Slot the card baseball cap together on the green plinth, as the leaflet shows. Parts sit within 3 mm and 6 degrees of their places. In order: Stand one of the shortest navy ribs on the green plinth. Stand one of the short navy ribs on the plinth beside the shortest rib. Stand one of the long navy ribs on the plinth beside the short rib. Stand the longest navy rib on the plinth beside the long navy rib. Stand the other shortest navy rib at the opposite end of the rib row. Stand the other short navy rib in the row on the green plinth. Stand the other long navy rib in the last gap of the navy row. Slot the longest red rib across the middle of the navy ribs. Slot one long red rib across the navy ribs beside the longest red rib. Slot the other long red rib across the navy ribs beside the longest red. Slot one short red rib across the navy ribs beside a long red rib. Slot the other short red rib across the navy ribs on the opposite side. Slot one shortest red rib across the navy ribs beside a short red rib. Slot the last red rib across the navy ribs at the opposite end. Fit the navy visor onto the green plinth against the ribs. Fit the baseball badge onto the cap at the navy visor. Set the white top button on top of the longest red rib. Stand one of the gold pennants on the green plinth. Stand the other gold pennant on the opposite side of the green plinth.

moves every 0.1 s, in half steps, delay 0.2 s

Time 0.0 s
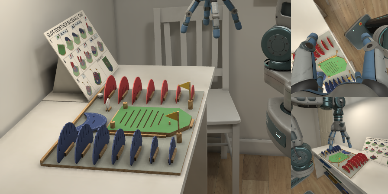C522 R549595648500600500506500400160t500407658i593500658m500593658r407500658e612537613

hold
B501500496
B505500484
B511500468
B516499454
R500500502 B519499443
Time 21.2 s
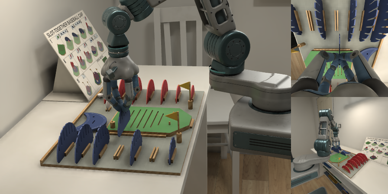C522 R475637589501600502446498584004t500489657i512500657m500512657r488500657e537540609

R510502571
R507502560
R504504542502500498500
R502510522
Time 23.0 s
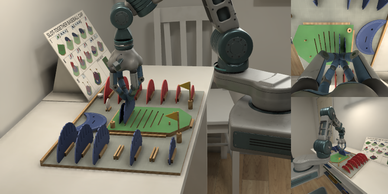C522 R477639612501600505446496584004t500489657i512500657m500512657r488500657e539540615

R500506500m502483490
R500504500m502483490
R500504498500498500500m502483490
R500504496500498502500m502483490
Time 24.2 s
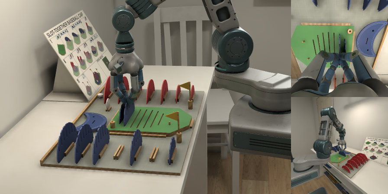C522 R477642612499600500445499583004t500489657i512500657m500512657r488500657e540540617

Rm502483490
Rt501511494m502483490
Rt500506497i491500495m501491495r508500496
Rt500500501i501500500m500499500r501500500
Rt500498500i502500500m500502500r498500500
Rt500496500i504500500m500504500r496500500
Rt500494499i505500499m500505499r494500499
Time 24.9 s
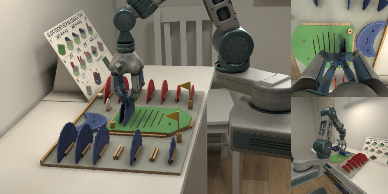C522 R477642612499600499445500583007t500487658i514500657m500513658r487500658e540540618

Rt500494500i505500500m500506500r494500500
Ri503500500m500504500r497500500
Rt500499500m500501500
hold
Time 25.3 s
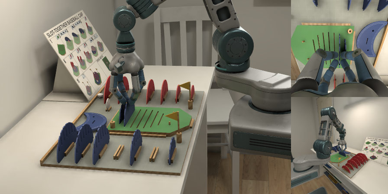C522 R477642612499600499445500583019t500481657i519500657m500519657r481500657e540540618

hold
R500496500
R500494500
R500492500
R500490500
R500490500
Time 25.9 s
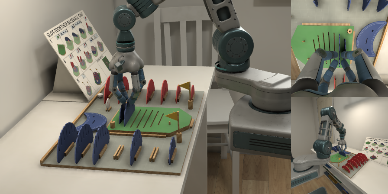C522 R477641612499600499445500583019t500481657i519500657m500519657r481500657e540540618

R500488500
R496484494
R491480485
R479480468
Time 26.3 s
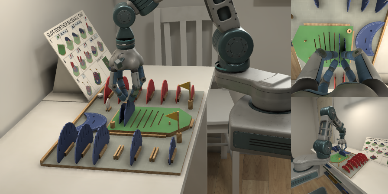C522 R477638612499600499445500583019t500481657i519500657m500519657r481500657e541539617

R468482449e474506482
R454486430e457512471
R449492418502502498500
R444498410
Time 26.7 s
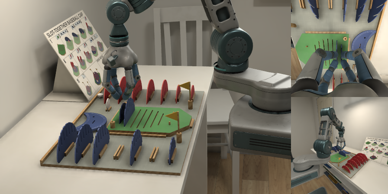C522 R470634601499600499445500583019t500481657i519500657m500519657r481500657e536541613

R442502409
R442504411
R444504412
R449506418
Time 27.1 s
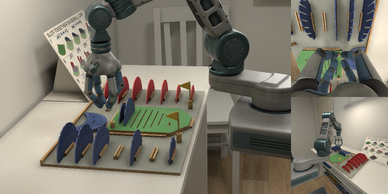C522 R458634582500600500446500584019t500481657i519500657m500519657r481500657e523545601

R456506427
R463504441
R470504454
R480508472
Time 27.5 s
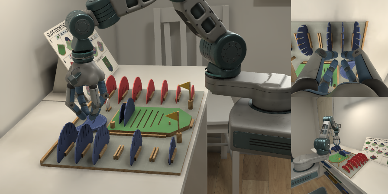C522 R449636566501600500446500584019t500481657i519500657m500519657r481500657e513551590

R491510485
R498508496
hold
R500500500
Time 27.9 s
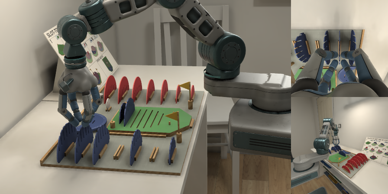C522 R446637561500600500446500584019t500481657i519500657m500519657r481500657e510553587

hold
R500500500
R500508500
R500516500
R500520500
R500518500
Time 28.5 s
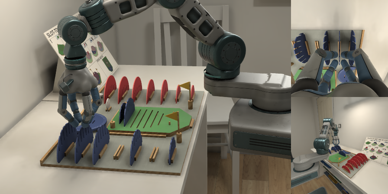C522 R446639561500600500446500584019t500481657i519500657m500519657r481500657e510553587

R500512500
hold
hold
Rt500504500i496500500m500496500r504500500
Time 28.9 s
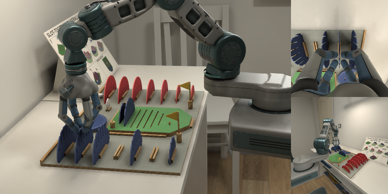C522 R446642561500600500446500584019t500481657i519500657m500519657r481500657e509554587

hold
Rt500504500i496500500r504500500
Rt500504500i496500500m500496500r504500500
Rt500504500i496500500m500496500r504500500
Rt500505500i495500500m500496500r505500500
